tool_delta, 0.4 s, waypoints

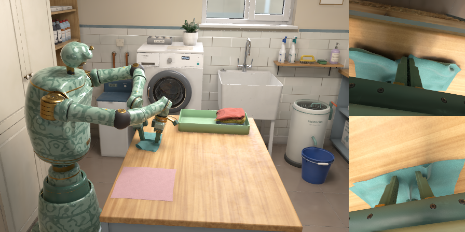R -83 762 1609, -17 99 2, -12 0 -99, 36. L -166 763 1625, 17 98 -3, 14 0 99, 3. Base. Camera 778, 0 36 93, 100 -1 0

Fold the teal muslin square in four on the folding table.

R495500502500499500501 L501501503500500500503 B500500500
